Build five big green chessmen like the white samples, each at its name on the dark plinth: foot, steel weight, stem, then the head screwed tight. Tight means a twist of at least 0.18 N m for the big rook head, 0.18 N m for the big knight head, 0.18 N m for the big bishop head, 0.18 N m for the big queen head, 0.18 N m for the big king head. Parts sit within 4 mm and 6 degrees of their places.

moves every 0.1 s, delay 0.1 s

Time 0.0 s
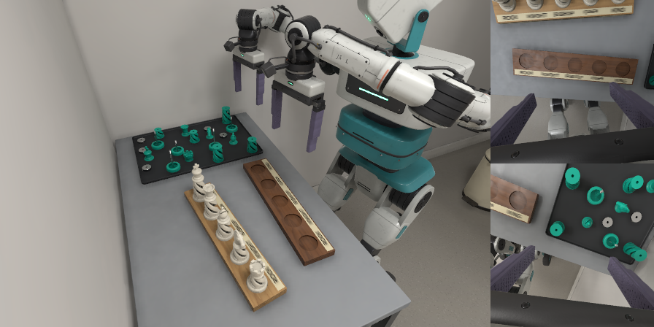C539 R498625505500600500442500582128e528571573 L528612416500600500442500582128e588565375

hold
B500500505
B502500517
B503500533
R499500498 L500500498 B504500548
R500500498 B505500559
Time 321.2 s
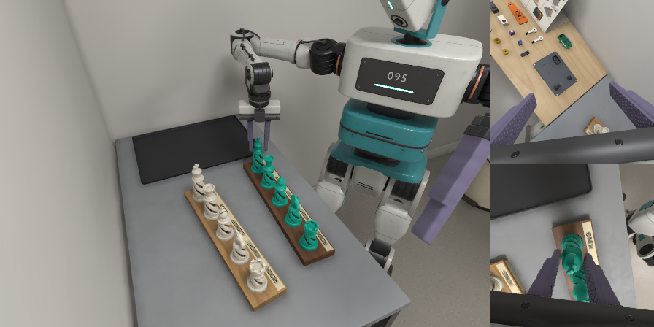C539 R506650457500600500600500501039e492583531 L562575297458582461409460513128e648551359

hold
hold
hold
hold
hold
R500500500500502500500
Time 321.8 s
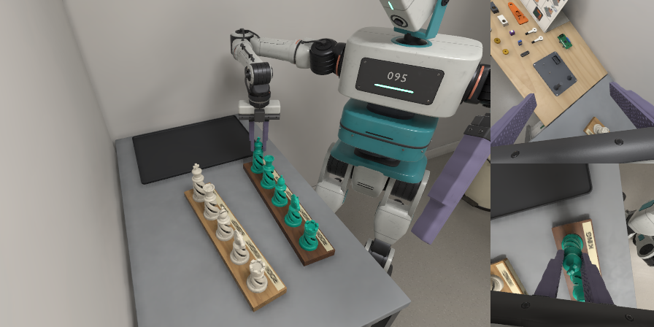C539 R506650457500600500600500501029e492583531 L562575297458582461409460513128e648551359

R499502500500512500500
R499504500500524499500
R499504500500540500500
R500504500500553500500
R500504500500558500500
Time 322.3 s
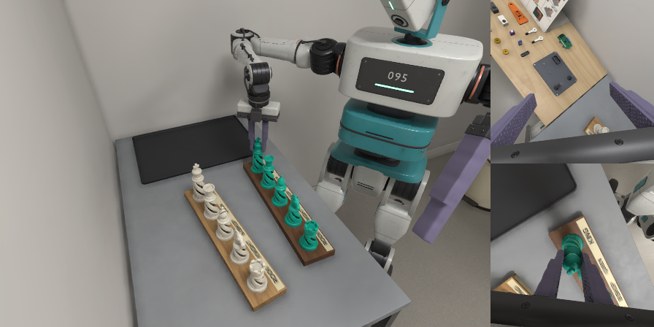C539 R506650457500600500594500466029e492583531 L562575297458582461409460513128e648551359

R500504500500559500500
R499504500500559500500
R499504500500559500500
R499504500500559500500
R499504500500559500500
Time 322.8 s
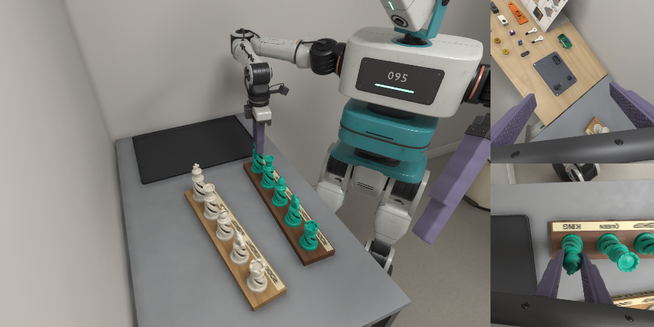C539 R506650457500600500511500401029e492583531 L562575297458582461409460513128e648551359

R499504500500559500500
R499504501500559500500
R499504501500559500500
R500504501500560500500
R500504501500560500500
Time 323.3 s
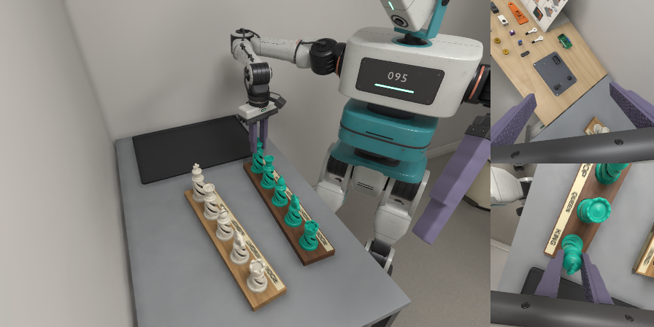C539 R506650457500600500416500446029e493583531 L562575297458582461409460513128e648551359

R500504501500559500500
R500505501500559500500
R500505501500559500500
R500505501500559500500
R500505501500559499500
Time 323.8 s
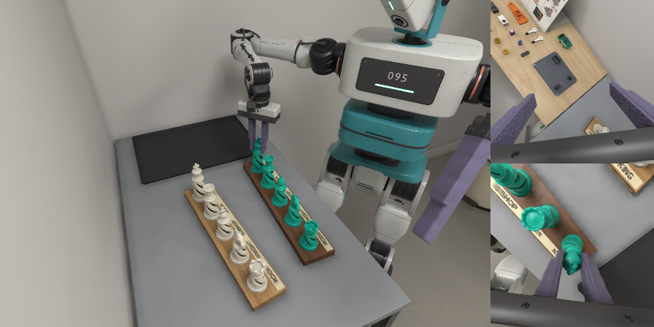C539 R506650457500600500415500553029e492583531 L562575297458582461409460513128e648551359

R500505501500559499500
R500504501500559500500
R501504501500559500500
R500505500500559500500
R500505500500559500500
